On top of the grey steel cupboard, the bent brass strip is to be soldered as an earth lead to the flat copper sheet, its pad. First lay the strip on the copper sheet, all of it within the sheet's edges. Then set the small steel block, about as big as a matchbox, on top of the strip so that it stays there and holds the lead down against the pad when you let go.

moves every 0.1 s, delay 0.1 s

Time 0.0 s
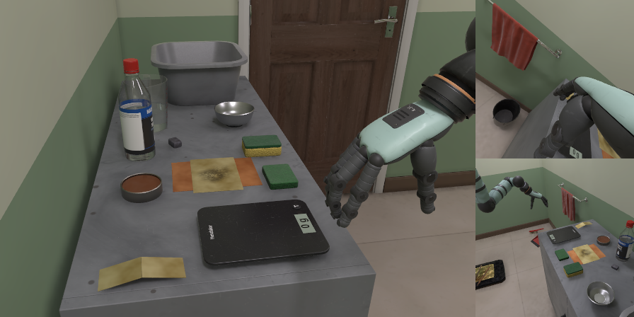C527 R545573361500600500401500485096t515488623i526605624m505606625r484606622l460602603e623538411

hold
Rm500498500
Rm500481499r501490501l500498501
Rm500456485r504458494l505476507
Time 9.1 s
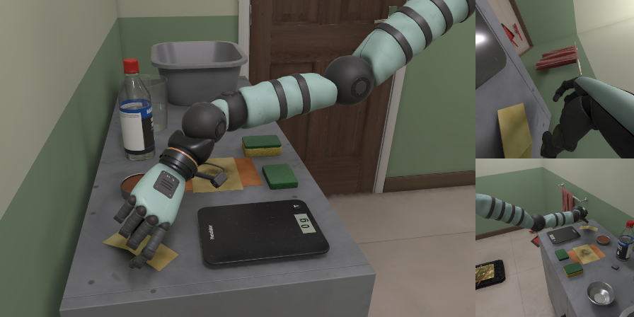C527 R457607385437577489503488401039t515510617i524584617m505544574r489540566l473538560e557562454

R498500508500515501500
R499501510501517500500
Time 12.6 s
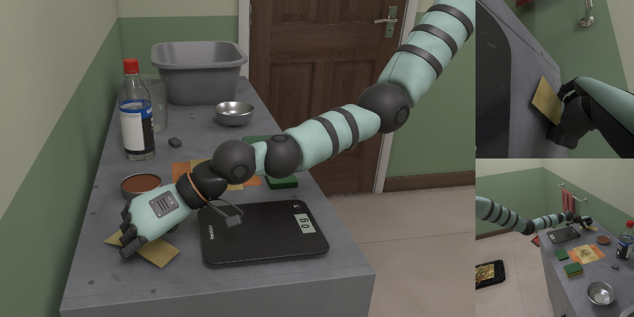C527 R453619401445576534436489424003t516533606i522559607m505544567r489540560l473538555e569569443

Rt500501501i500498501m500500497l500501498
R500499500t500502500r500501499
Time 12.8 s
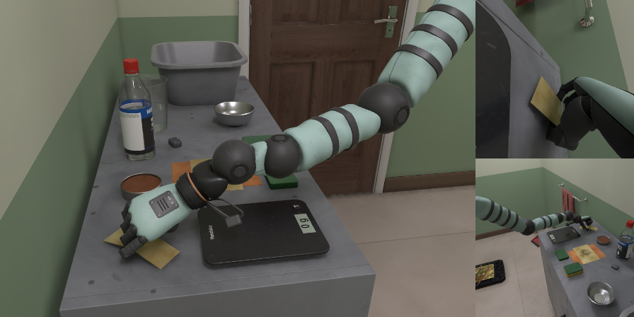C527 R453619401445576534436489424003t516533607i522558608m505544566r488541558l473538553e569569443

R500496500i500499500m500501499r500502499l500501499e500496501
R500490500m500500501r500501501l500501500e500490501
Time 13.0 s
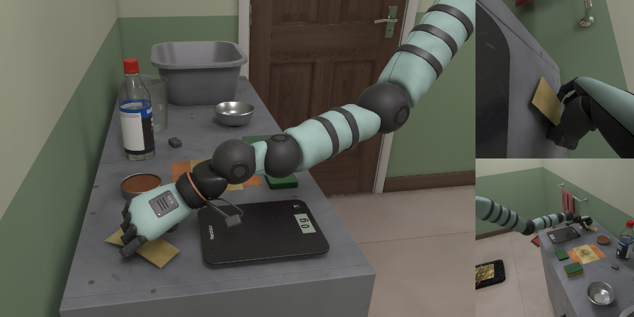C527 R453618401445576534436489424002t516534607i522558608m505544565r488542557l473539553e569569443

R500482500i500499500m500500502r500500502l500500501e500484501
R500476500m500500502e501481501
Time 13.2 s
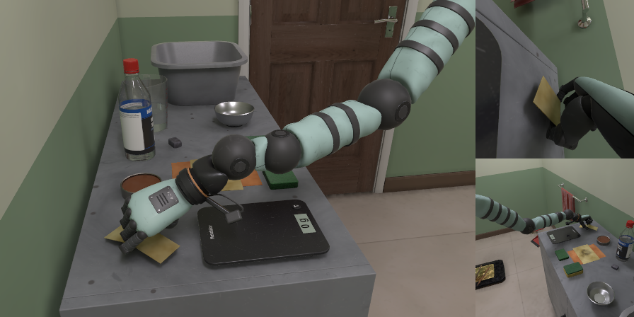C527 R453613402445576534436489424001t516534607i522557608m505544566r488542559l473539553e570565443

R500475500t499501500m500500502r500499502l500500501e501480500
R500478500i500499500l500500501e500480500
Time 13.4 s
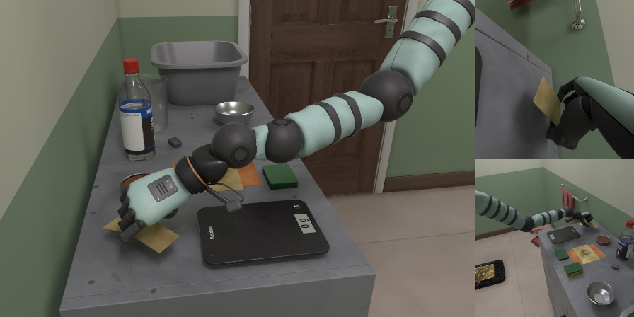C527 R453608401445576534436489424001t516534607i522557609m505544567r488541559l473539554e570561443

R500479500m500500502r500500502l500500502e500480500
R500480500e500480500
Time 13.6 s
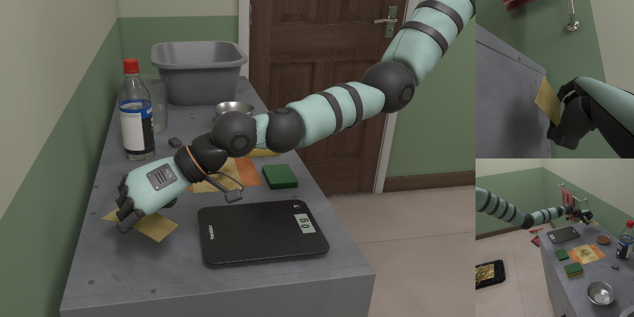C527 R453603402445576534436489424001t515534607i522557609m505544568r488541561l473539555e570557443

R500481500t500500501i500499500m500500502r500500502l500499502e500480500
R500480500e500480500
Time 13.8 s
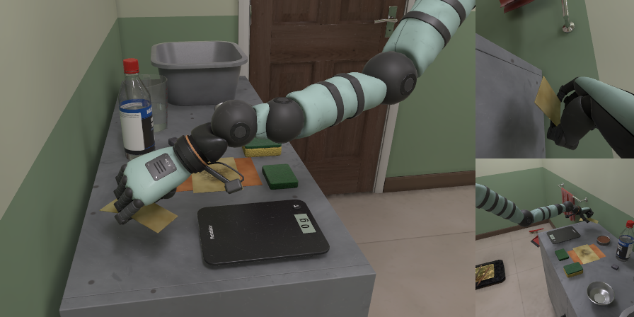C527 R453598402445576534436489424001t515534608i522557609m505544569r489541562l473538556e570552443

R500480500m500500502e500480500
R500481500r500499501l500500501e500480500
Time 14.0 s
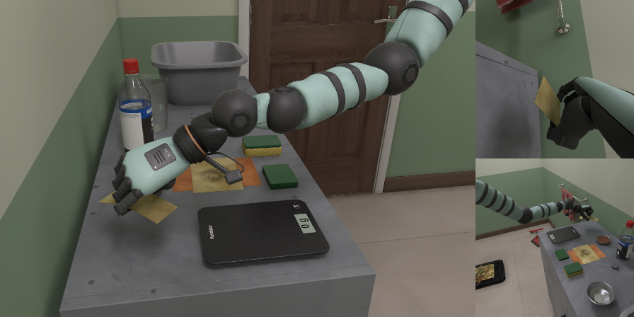C527 R453594402445576534436489424002t515534608i522557609m505544570r489541562l473538557e570548443

R500482500e500480500
R500485500m500500501r500500501e499480500
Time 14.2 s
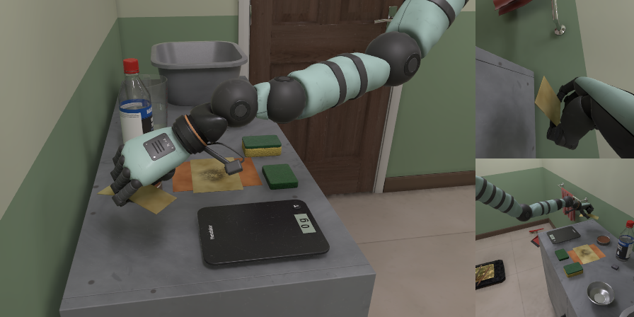C527 R453590402445576534436489424002t515534608i522557609m505544571r489540563l473538557e570543443

R500491500r500500501l500500501e499484500
hold
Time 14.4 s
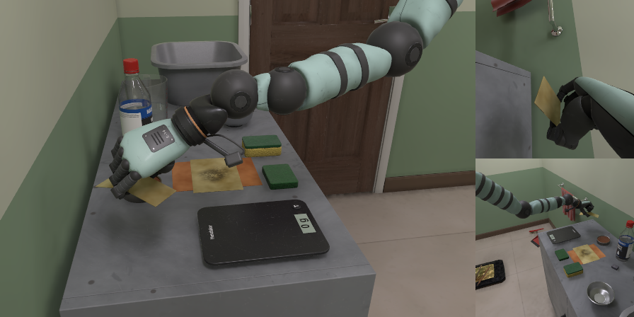C527 R453589402445576534436489424002t515534608i522557609m505544571r489540564l473538558e570539443

Rm500500501
hold
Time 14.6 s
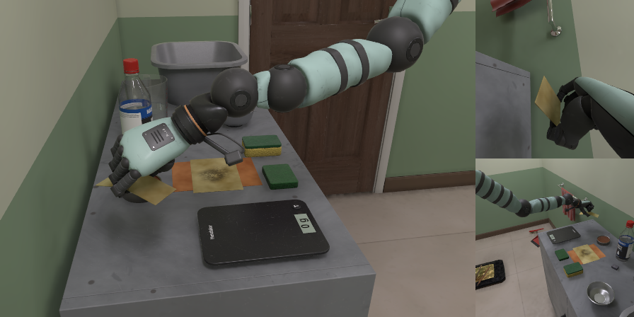C527 R454589402445576534436489424002t515534608i522557609m505544572r489540564l473538558e570539443

hold
hold
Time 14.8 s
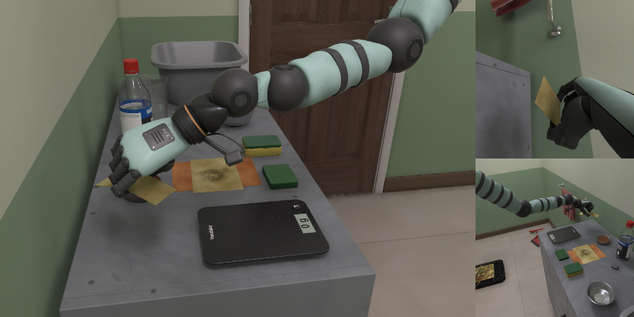C527 R453589402445576534436489424002t515534608i522557609m505544572r489540564l473538558e570539443

R505501511500496500500r500500501
R511504524500492500500
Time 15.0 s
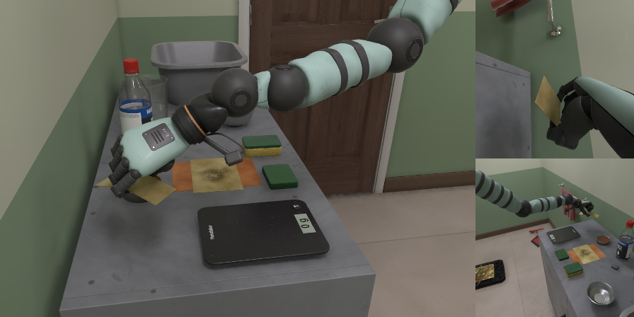C527 R455589404444576532439489421002t515534608i522557609m505544572r489540565l473538558e571541445

R516509539500489500500
R518509544499487500500
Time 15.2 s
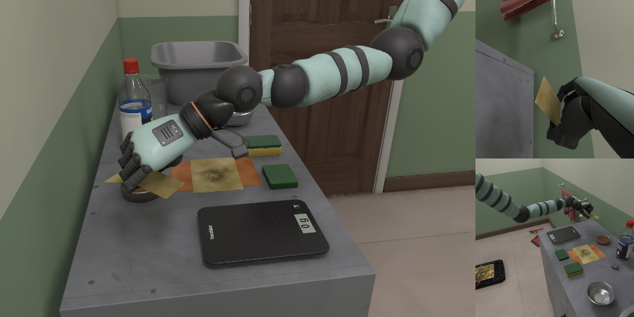C527 R459591413441576527447489416002t515534608i522557609m505544572r489540565l473538558e576548453

R521509549499486500500
R522510551500485500500
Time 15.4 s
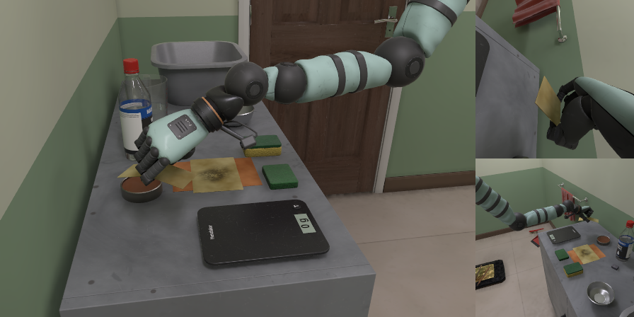C527 R462593421439576522453488412002t515534608i522557609m505544572r489540565l473538558e582553462

R522511552500484500500
R521511552500484499500
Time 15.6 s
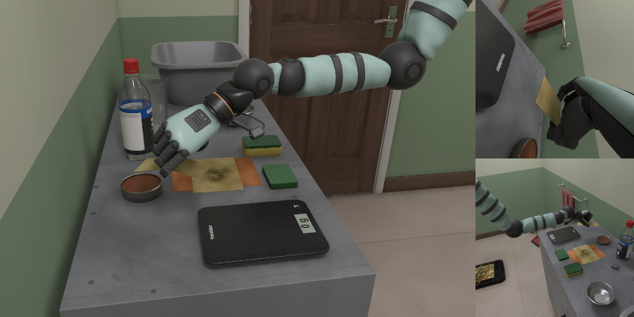C527 R469596434437576513467489406001t515534608i522557609m505544572r489540565l473538558e586556470

R522513551500484499500
R521513550499484499500
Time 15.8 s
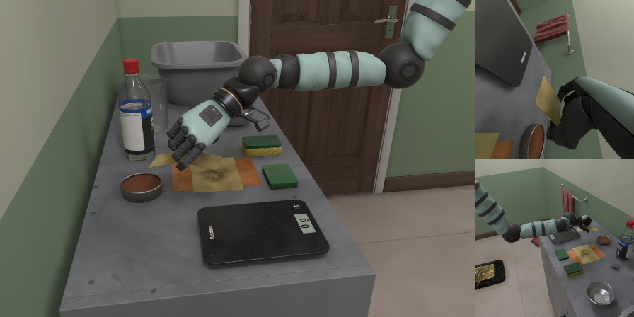C527 R474598445435576506478489403001t515534608i522557609m505544572r489540565l473538558e587556477

R521516548499485499500
R517517543499486499500
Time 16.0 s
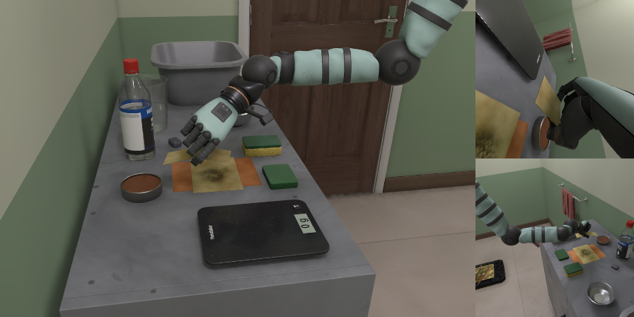C527 R479602455435576498489488401001t515534608i522557609m505544572r489540565l473538558e586556483

R514518535499488499500
R511518529500490500500
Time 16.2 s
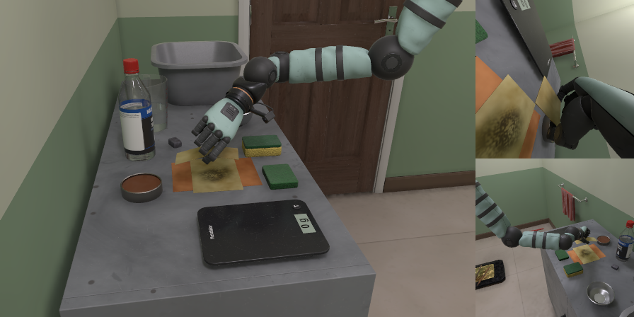C527 R481605460436576494496488401001t515534608i522557609m505544572r489540565l473538558e584554488

R509518521500492499500
R506515515500494499500
